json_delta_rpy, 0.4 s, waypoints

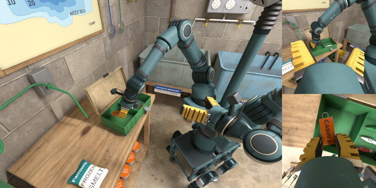R 629 -150 118, 34 -19 -92, -50 -87 0, 34. L 447 121 332, 13 -99 -7, -98 -11 -19, 87. Camera 743 350 639, -32 -72 -62, -91 42 -1

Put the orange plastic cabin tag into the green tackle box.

{"right": {"position": {"x": 3.2, "y": -28.5, "z": -0.1}, "rotation": {"roll": 0.6, "pitch": 1.5, "yaw": 0.0}, "grip": 0.32}, "left": {"position": {"x": 0.3, "y": -0.2, "z": -0.1}}}
